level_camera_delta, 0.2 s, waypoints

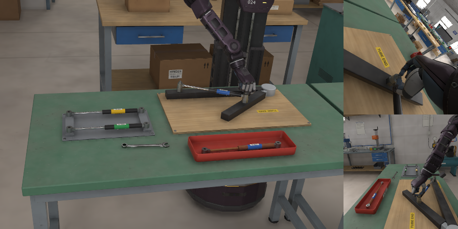R 357 773 1621, 0 100 0, 65 0 -76, 3, tips 15 28 89, 16 49 91, 6 36 60, -8 34 53, -17 33 49. Base. Camera 843, 3 48 88, 100 -6 0

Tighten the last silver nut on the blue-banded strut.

R499501502500546500498t501507498i500492497m500500497r500500498l501501498 B500500500
